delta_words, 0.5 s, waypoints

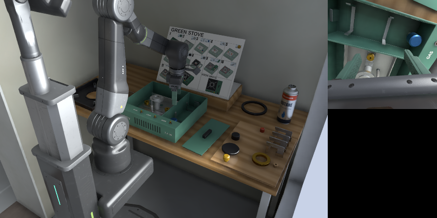R 50 690 1155, -1 100 1, -23 1 -97, 86. Base. Camera 829, -1 55 84, 100 1 0

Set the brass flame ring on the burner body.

R right 156 down 26 near 135 ccw 9 B500500500
